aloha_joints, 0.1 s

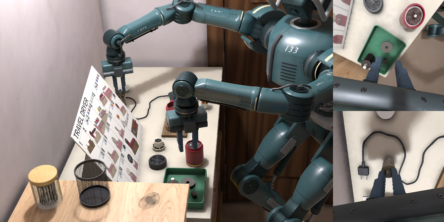R joints 108 33 -123 52 -65 83 114, 604 -339 86, 0 -1 -100, -98 20 0, 16. L joints 104 31 -94 70 -79 96 -62, 562 193 150, 1 -1 -100, -98 20 -1, 31. Torso joints 278. Base. Camera 1055 1365 1077, -29 -79 -53, -92 39 -7
[1.816, 0.537, -1.644, 1.227, -1.386, 1.676, -1.078, 0.28, 1.887, 0.576, -2.146, 0.906, -1.128, 1.441, 1.993, 0.14, 0.278, 0.000, 0.000, 0.000]

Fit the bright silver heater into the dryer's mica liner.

[1.816, 0.538, -1.644, 1.227, -1.386, 1.676, -1.078, 0.28, 1.889, 0.578, -2.147, 0.911, -1.130, 1.439, 1.997, 0.00, 0.278, 0.000, 0.000, 0.000]
